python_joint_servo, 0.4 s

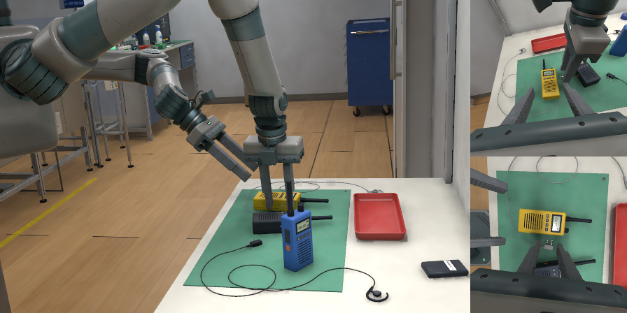R joints -47 138 -1 112 -64 19 -11, 526 -445 857, 13 10 -99, 61 -79 0, 40. L joints 82 -11 -101 99 -146 65 -103, 514 -339 917, 48 -55 -68, -75 -66 0, 72. Torso joints 700. Camera -199 -1467 1336, 49 83 -27, 84 -53 -8
right.servo_j([-0.825, 2.403, -0.026, 1.958, -1.110, 0.327, -0.190])
right.gripper.move(0.040)
left.servo_j([1.431, -0.194, -1.771, 1.732, -2.546, 1.130, -1.793])
left.gripper.move(0.072)
torso.move(0.700)

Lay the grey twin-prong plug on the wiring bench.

right.servo_j([-0.896, 2.475, 0.109, 1.868, -1.083, 0.595, -0.130])
left.servo_j([1.431, -0.196, -1.771, 1.734, -2.546, 1.133, -1.792])
